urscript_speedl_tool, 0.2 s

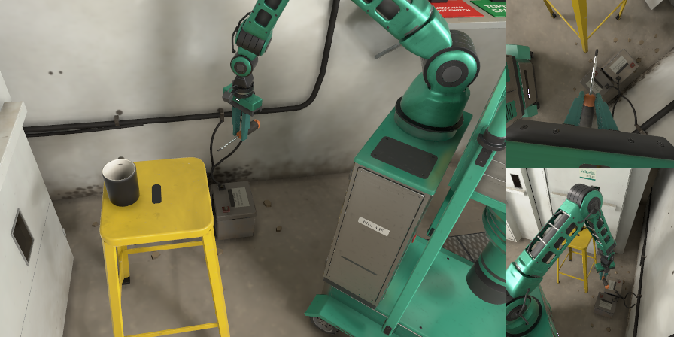R 10 888 1130, -1 100 0, -75 -1 66, 26. Camera 1452, 4 68 73, 100 -6 0

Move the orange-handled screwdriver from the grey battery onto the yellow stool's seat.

speedl(in_tool([0.080, -0.028, -0.219, -0.02, 0.03, -0.64]), a=5)
rq_move(255)
